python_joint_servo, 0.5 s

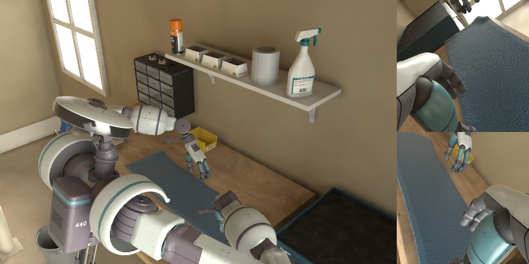R joints 82 74 -83 142 47 -46 36, 475 -150 120, 10 9 -99, 71 69 13, 66, tips 21 15 153, 30 101 155, 6 101 154. L joints 100 57 -98 100 118 -53 -62, 647 199 82, 1 -3 -100, 0 100 -3, 66, tips 21 -15 153, 30 -101 154, 6 -101 155. Torso joints 516. Camera -391 -1008 1255, 57 65 -50, 74 -67 -3
right.servo_j([1.428, 1.287, -1.447, 2.483, 0.813, -0.802, 0.625])
right.gripper.move(0.066)
right.move_thumb(0.021, 0.015, 0.153)
right.move_index(0.030, 0.101, 0.155)
right.move_middle(0.006, 0.101, 0.154)
left.servo_j([1.752, 0.993, -1.706, 1.737, 2.056, -0.922, -1.078])
left.gripper.move(0.066)
left.move_thumb(0.021, -0.015, 0.153)
left.move_index(0.030, -0.101, 0.154)
left.move_middle(0.006, -0.101, 0.155)
torso.move(0.516)

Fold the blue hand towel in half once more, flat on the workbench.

right.servo_j([1.526, 0.981, -1.493, 2.395, 1.020, -0.865, 0.375])
right.move_thumb(0.021, 0.014, 0.153)
left.servo_j([1.752, 0.982, -1.705, 1.737, 2.051, -0.917, -1.066])
left.move_thumb(0.022, -0.015, 0.153)
